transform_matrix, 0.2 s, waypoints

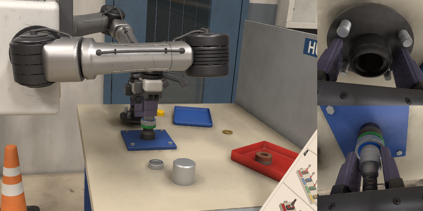R 356 26 103, 0 0 -100, 0 -100 0, 31. L 356 216 46, 0 0 -100, 0 -100 0, 74. Base. Camera 89 -1163 471, 23 93 -28, 97 -23 6
right matrix: 1.000 -0.003 0.002 0.356 -0.003 -1.000 0.002 0.026 0.002 -0.002 -1.000 0.103; gripper: 0.031
left matrix: 1.000 0.000 -0.002 0.356 0.000 -1.000 0.001 0.216 -0.002 -0.001 -1.000 0.046; gripper: 0.074
base: 0.000 0.000 0.000

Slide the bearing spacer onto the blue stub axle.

right matrix: 1.000 -0.002 0.005 0.356 -0.002 -1.000 0.001 0.026 0.005 -0.001 -1.000 0.103; gripper: 0.043
left matrix: 1.000 0.001 -0.007 0.356 0.001 -1.000 -0.007 0.216 -0.007 0.007 -1.000 0.046; gripper: 0.036
